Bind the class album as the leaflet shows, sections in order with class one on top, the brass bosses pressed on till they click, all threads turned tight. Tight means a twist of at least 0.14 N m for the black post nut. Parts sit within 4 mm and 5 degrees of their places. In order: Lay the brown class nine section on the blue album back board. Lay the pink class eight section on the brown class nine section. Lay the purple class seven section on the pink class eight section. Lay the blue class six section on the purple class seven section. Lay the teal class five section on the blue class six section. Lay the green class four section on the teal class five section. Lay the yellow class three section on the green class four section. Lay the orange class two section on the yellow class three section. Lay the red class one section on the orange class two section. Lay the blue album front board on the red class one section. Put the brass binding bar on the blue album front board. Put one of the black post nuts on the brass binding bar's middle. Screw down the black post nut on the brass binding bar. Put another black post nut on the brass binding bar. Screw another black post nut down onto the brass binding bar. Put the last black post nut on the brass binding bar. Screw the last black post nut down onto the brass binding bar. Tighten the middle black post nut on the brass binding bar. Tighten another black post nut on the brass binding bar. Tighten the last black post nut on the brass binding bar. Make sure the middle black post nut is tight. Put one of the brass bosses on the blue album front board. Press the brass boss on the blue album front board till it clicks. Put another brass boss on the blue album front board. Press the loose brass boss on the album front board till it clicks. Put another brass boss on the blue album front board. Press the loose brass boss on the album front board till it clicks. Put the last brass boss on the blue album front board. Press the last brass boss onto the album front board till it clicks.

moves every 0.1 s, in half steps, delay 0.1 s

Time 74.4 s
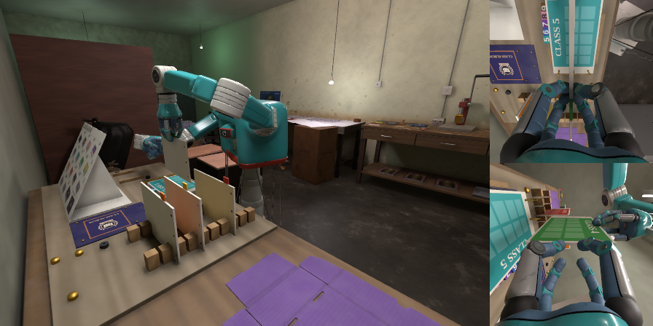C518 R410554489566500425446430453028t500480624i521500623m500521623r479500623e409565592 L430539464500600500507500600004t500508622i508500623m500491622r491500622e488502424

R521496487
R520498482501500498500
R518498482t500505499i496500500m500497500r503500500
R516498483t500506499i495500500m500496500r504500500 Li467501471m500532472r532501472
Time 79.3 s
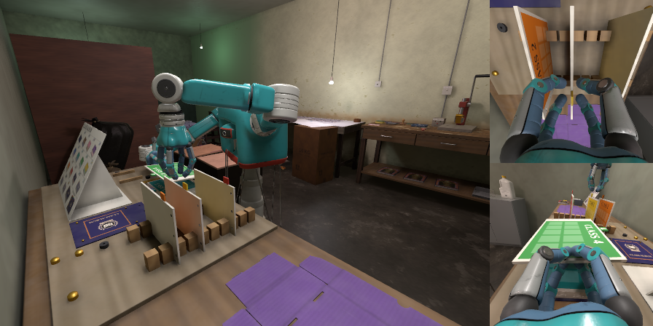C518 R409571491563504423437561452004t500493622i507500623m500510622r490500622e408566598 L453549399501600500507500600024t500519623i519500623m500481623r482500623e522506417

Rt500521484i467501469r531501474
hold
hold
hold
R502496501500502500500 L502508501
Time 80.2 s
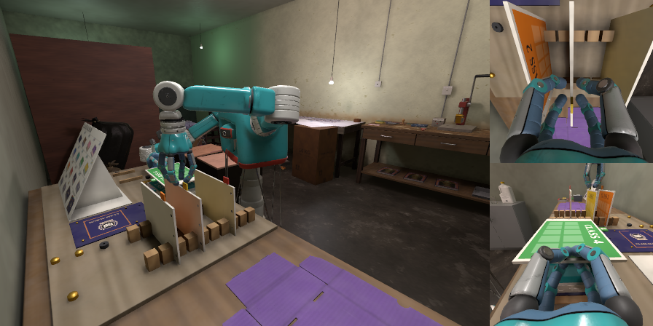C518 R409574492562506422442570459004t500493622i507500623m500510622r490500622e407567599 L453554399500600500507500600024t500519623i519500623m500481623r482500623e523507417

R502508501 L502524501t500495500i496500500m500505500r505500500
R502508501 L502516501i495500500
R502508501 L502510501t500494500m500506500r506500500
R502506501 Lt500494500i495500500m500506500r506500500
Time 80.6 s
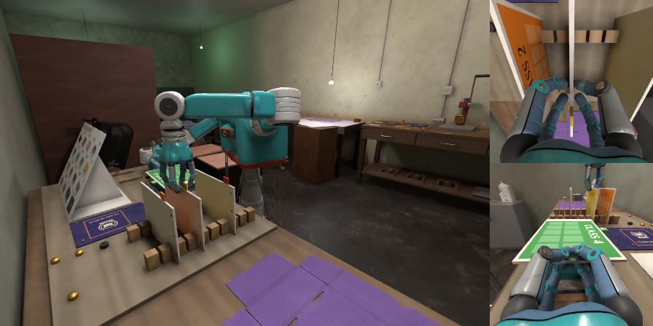C518 R409576492563506422442570459004t500493622i507500623m500510622r490500622e408567599 L453559399500600500507500600016t500515623i516500623m500485623r485500624e523508416

R502504501500500500500 Lt500494500i495500500m500506500r506500500
L501496503t500494500i495500500m500506500r506500500
Lt500498499i498500500m500503499r502500499
Lt500489493i485500491m500517489r516500490
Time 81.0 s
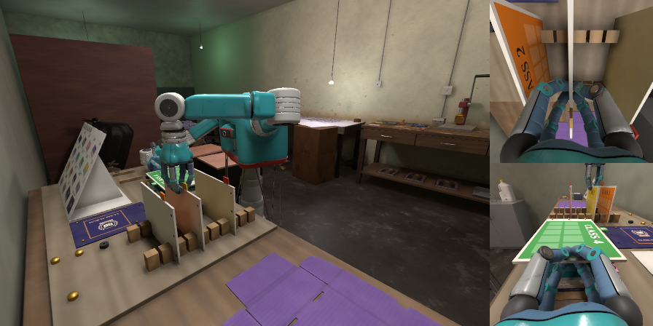C518 R409578492563507422441570459004t500493622i507500623m500510622r490500622e409568598 L453560399500600500507500600008t500510625i512500624m500488625r490500625e523508416

Lt500480486i473500480m500529478r528500479
Lt500475480i466500470m500535468r534500469
Lt500476481i468500472m500534470r533500470
R502496501501500503500 Lt500477482i468500473r533500471
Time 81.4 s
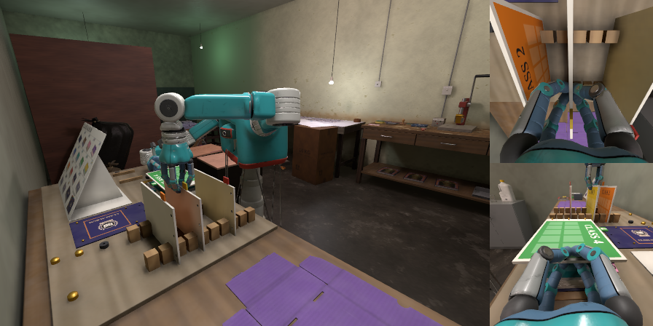C518 R409578492563507422441570459004t500493622i507500623m500510622r490500622e409568598 L453560399500600500507500600003t500508622i510500622m500491623r492500623e523508416

R502496501505498504500
R502496501508498507500
R503494499510500508500
R503494499510500508500t500516489i473501478m500474481r525501482
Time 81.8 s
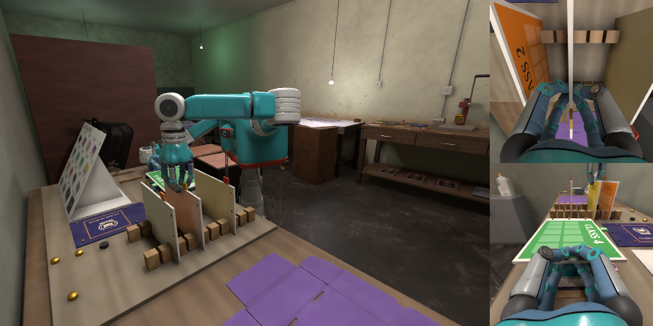C518 R409578492563513423439569462004t500493622i507500623m500510622r490500622e407566598 L453560399500600500507500600003t500507622i510500622m500491623r492500623e523508416

R502496501508500507500t500506497i490500494m500490495r509500495
R501498503508500507500t500499500i501500500m500501500r499500500 L502492501
R498504504511500511500t500498500i502500500m500502500r498500500 L504474502
R498504506516500515500t500497500i503500500m500503500r497500500 L503450503499500502500
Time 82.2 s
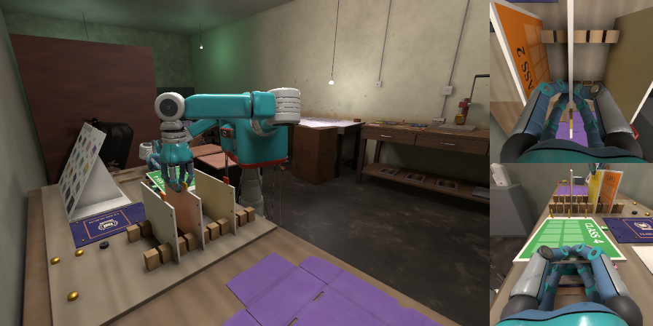C518 R409578492562522424435568466008t500491622i509500623m500512623r488500623e405563599 L453559399500600500507500600003t500507622i510500622m500491623r492500623e523508416

R497504507520500519500t500496499i503500499m500503499r497500499 L504424512495500507500
R494506509522500520500i503500499 L501408524492500510500
R492502514514500512500i502500500m500502500 L493422549490500509500
R485496520507500505500t500496501i507500501m500505500r496500501 L484446571493500508500
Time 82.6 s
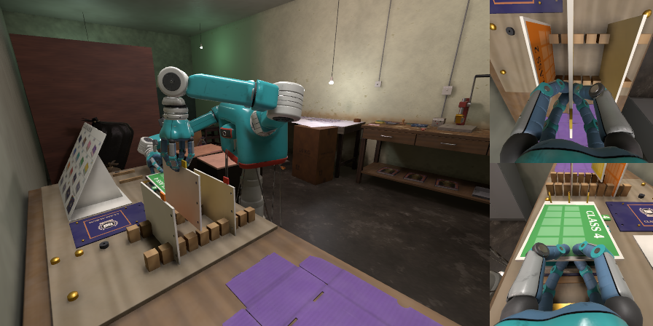C518 R408580493558540429426563476015t500487621i512500622m500516622r484500622e402556600 L453543403495600495507505600003t500507622i510500622m500491623r492500623e525505417

R482484523t500493501i508500501m500508500r494500501e489484517 L475472589497500501500
R483470521497498501500m500505500r493500501e488482519 L469488593503500497500
R486458514482496512500t500496501i504500500m500501501r497500501 L466496594
R491452507464494524500t500498501r500500501 L465498596503500497500e445496502
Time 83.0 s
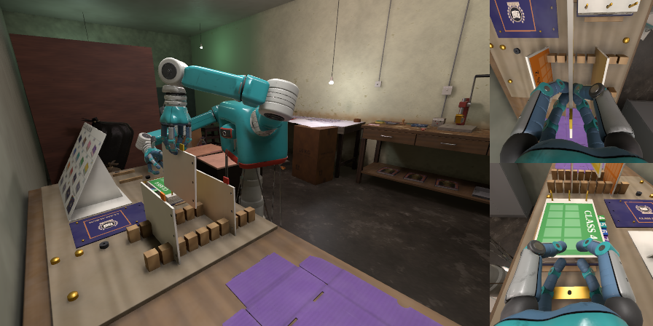C518 R404576497557541429425561475028t500481622i519500623m500522623r479500623e400553603 L446539421494600494507506600003t500507622i510500622m500491623r492500623e521504417

R495454502450492532500r501500500 L467496597504500495500
R496460498444490538500 L468496595504500495500
R498466495440488541500 L466498594504500495500
R501466492442488541500 L466498594504500495500
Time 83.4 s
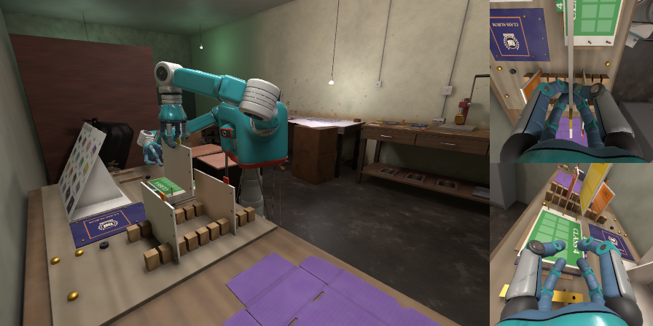C518 R403567497554526420416527453028t500480623i520500623m500521623r479500623e400557608 L439539442497600496507504600003t500507622i510500622m500491623r492500623e507503418

R507468488444488542500 L470496589503500497500
R513470484443484544500 L474496580503500497500
R516472481447482545500e520516463 L480496561
R520470478449484546500e517506459 L485498542503500499500
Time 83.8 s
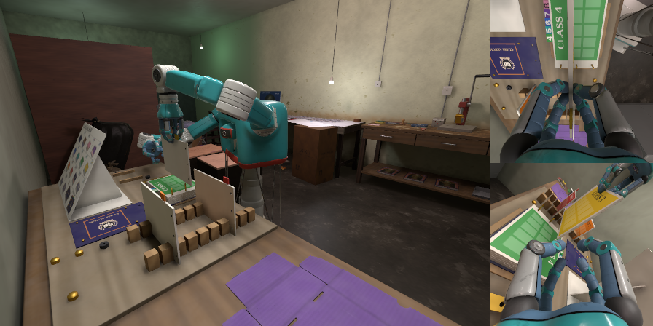C518 R404561494557510418421478443028t500480623i520500623m500521623r479500623e405565604 L432539460500600499507501600003t500507622i510500622m500491623r492500623e492503422

R520472478451484545500e515498457 L493496523
R519474480456484540500e515494458 L501496509
R515480484466488531500e509492467
R510486491476492521500
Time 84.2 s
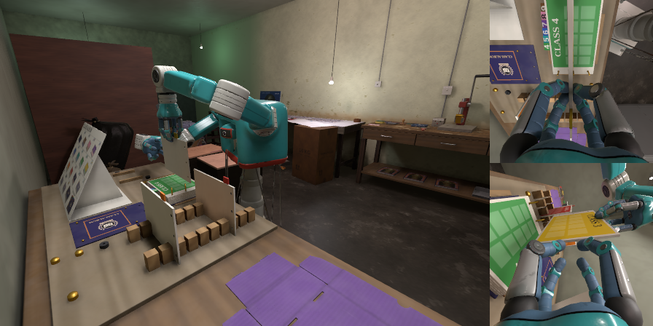C518 R407556490563502423438441448028t500480623i520500623m500521623r479500623e408565595 L430539464500600500507500600003t500507622i510500622m500491623r492500623e487503424

R506490496487496512500
hold
hold
hold
R515496495504500500500
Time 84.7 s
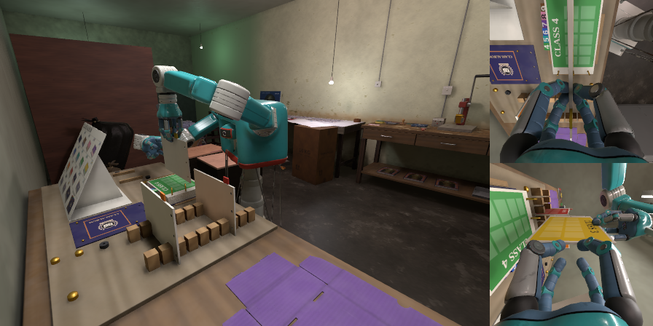C518 R409554489566500425447429453028t500480623i520500623m500521623r479500623e409564592 L430539464500600500507500600003t500507622i510500622m500491623r492500623e487503424

R528496490504502500500
R531496482504502500500
R528498479t500505500i496500500m500495500r504500500
R522496479500500500500i495500500r505500500
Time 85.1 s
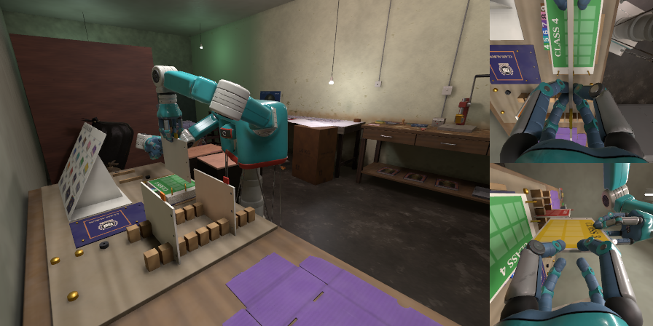C518 R413554487565502424446431452028t500480623i520500623m500521623r479500623e410565592 L430539464500600500507500600003t500507622i510500622m500491623r492500623e487503424

R515498484t500506500i495500500m500494500r505500500
R510496491t500506500i495500500m500494500r505500500
Rt500505500i495500500m500494500r505500500 Lt500478484i468499473m500534470r533499471
Rt500506500i495500500m500494500r505500500
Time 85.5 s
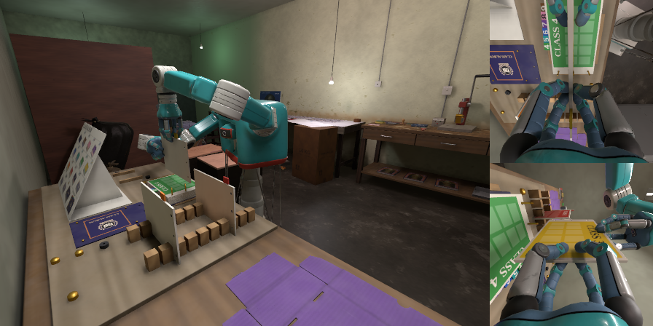C518 R416554483565501424446431452015t500486623i515500623m500515624r484500623e411565589 L430539464500600500507500600003t500507622i510500622m500491623r492500623e487503424

R501498503t500506500i494500500r506500500
Rt500501500i494500500m500499499r506500500
Rt500500499i494500499r501500499
Rt500512493i486500491m500482490r515500491
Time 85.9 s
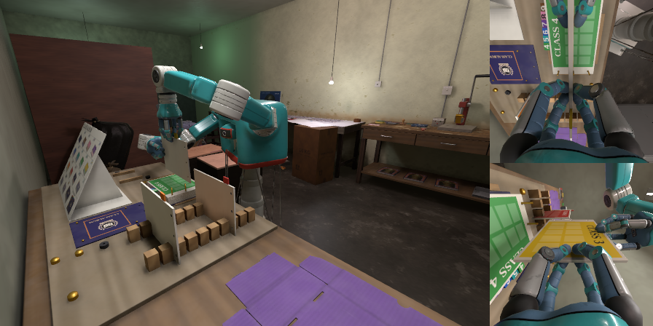C518 R416554483565502424446431452009t500490625i510500624m500512625r488500625e411565589 L430539464500600500507500600003t500507622i509500622m500491623r492500623e487503424

Rt500522486i474500480m500470479r528500479
Rt500527480i467500469m500463468r536500469
Ri468500471m500464470
Rr534500471 Lt500483489i474499481m500528479r527499480
Rt500525481 Lt500494497i490500495m500511495r510500495
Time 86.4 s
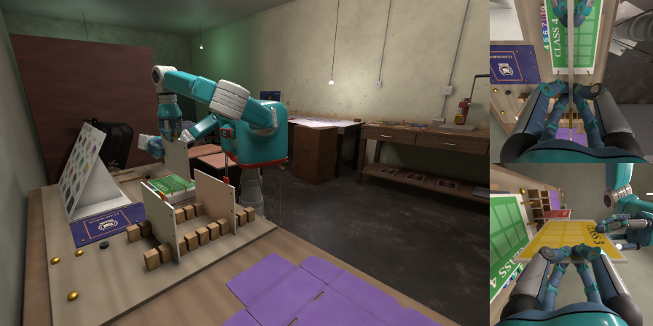C518 R416554483565501424446431452004t500493623i508500623m500510623r490500623e411565589 L430539465500600500507500600003t500507622i510500622m500491623r492500623e487503424

Lt500501500i501500500m500499500r499500500
Lt500502500i502500500m500498500r498500500
Lt500503499i503500499m500497499r497500499
Lt500503499i503500499m500497499r496500499
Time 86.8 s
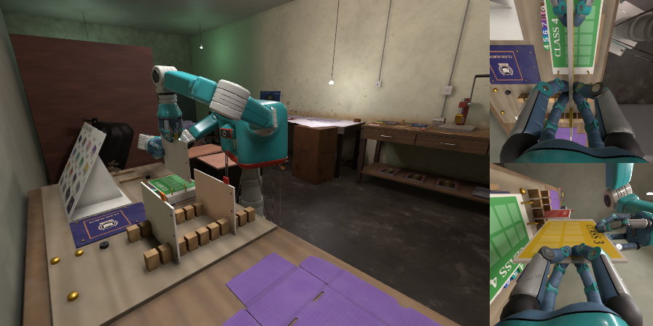C518 R416554483565501424446431452004t500493623i508500623m500510623r490500623e411565589 L430539464500600500507500600009t500510623i512500623m500488624r489500623e487503424

Lt500508500i508500500m500493500r492500500
Lt500508500r492500500
Lt500505500i504500501r495500500
L502498501t500501500m500498500
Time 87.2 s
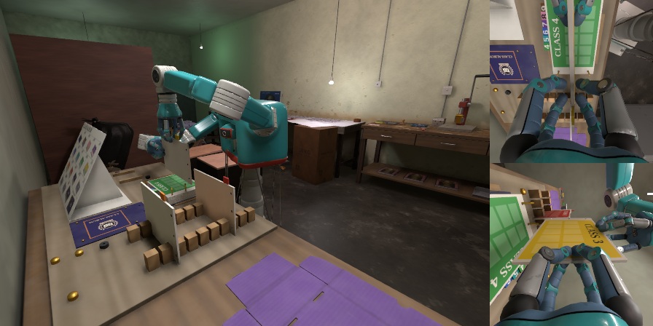C518 R416554483565502424446431452004t500493623i508500623m500509623r491500623e411565589 L430539464500600500507500600023t500518623i519500622m500482623r482500623e487503424

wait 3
L502496501
L504494500
L514484486
L527472470
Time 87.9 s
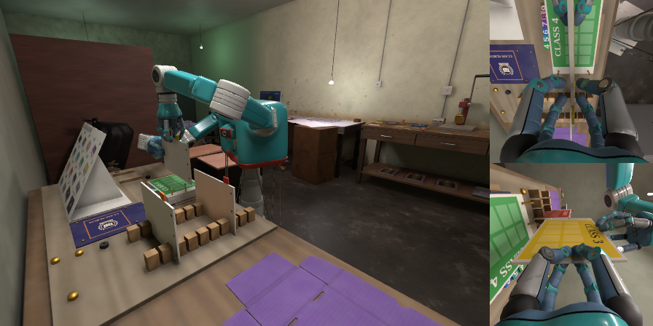C518 R416554483565502424446431452004t500493623i508500623m500509623r491500623e411565589 L431538464500600500507500600024t500518623i519500623m500481623r481500623e487503424

L537466446
R502496501501500498500 L537470424e563490483
R498500504510500487500 L525488411e561498484
R497504507519500473500 L511506403e548504487
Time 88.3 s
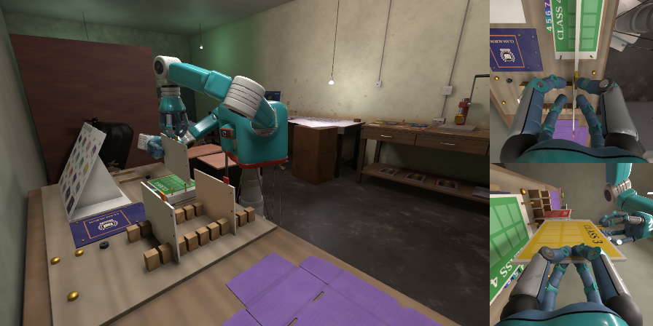C518 R416554483565502424445433451004t500493623i508500623m500509623r491500623e411565589 L438532451500600500507500600025t500519623i519500623m500481623r481500623e497501421

R492508510531500461500 L504516400e537512489
R489510511540502449500 L504516400
R490510513542502444500 L506514401
R490512515544502445500 L505514403
